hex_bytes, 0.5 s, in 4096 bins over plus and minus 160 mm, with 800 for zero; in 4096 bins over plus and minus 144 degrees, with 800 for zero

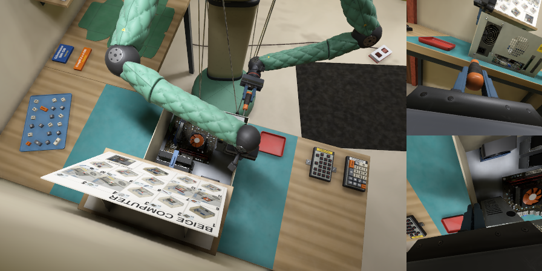R 132 976 286, 0 100 0, -96 0 29, 3. L 210 1119 629, -28 0 -96, -95 -10 28, 29. Base. Camera 1138, -1 93 36, 100 1 0

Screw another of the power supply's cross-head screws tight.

800800800800800800FFF7F58008647FF7FC8A5FFA800800800
